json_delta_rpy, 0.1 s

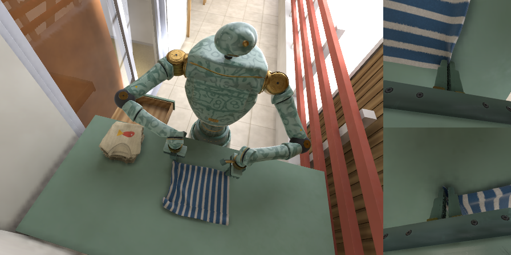R 419 -148 814, 1 0 -100, 0 100 0, 7. L 421 140 815, 3 -21 -98, -99 -10 -1, 3. Base. Camera 886 12 1811, -57 -11 -82, -25 97 5

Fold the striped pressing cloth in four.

{"right": {"grip": 0.03}}
